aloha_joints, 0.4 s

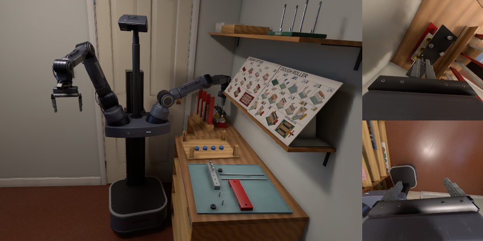R joints -11 1 -29 93 -19 81 -16, 363 -398 350, 0 0 -100, 0 -100 0, 110. L joints 93 48 -52 39 49 86 -103, -125 780 187, 0 1 -100, 34 -94 -1, 12. Torso joints 575. Base. Camera 1605 -179 772, -88 29 -37, 29 95 7
[1.630, 0.845, -0.912, 0.680, 0.853, 1.496, -1.802, 0.11, -0.189, 0.018, -0.501, 1.617, -0.328, 1.407, -0.274, 1.00, 0.575, 0.000, 0.000, 0.000]

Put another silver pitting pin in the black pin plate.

[1.631, 0.849, -0.910, 0.676, 0.854, 1.494, -1.800, 0.06, -0.189, 0.018, -0.501, 1.617, -0.328, 1.407, -0.274, 1.00, 0.575, 0.000, 0.000, 0.000]
